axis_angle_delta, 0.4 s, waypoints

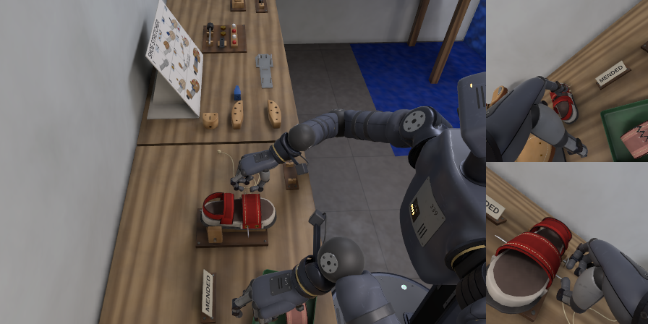R 536 -168 84, 26 13 -96, 95 15 28, 7, tips 18 31 106, 18 63 108, 7 44 74, -10 40 66, -21 39 60. L 484 231 212, 0 0 -100, -100 -5 0, 96, tips 15 12 123, 24 -105 125, 6 -106 125, -10 -40 66, -22 -39 60. Base. Camera 525 586 986, 2 -69 -72, -100 -2 0

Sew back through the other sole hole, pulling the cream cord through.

right position: -0.5 0.0 2.8; rotation: -0.45 -0.74 0.50 21.2; gripper: 0.7; thumb: 0.0 0.0 0.0; index: 0.0 0.0 0.0; middle: 0.0 0.0 0.0; ring: 0.0 -0.1 -0.1; little: 0.0 0.0 0.0
left position: 0.0 0.0 0.0; rotation: 0.68 -0.02 -0.73 0.2; gripper: 9.6; thumb: 0.0 0.0 0.0; index: 0.0 -0.2 -0.1; middle: 0.0 0.0 0.0; ring: 0.0 0.0 -0.1; little: 0.0 0.0 0.0
base: 0.0 0.0 0.0
